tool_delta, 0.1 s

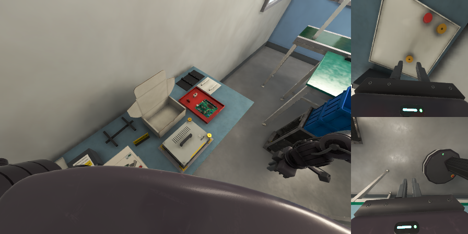R 439 611 115, -1 100 0, -63 -1 -77, 12. L -633 680 75, 0 100 0, -90 0 43, 36. Base. Head 10 58. Camera 743, 0 85 53, 100 0 0

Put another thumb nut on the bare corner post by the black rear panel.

R500500500 L500500498500500485500 B500500500 E500500
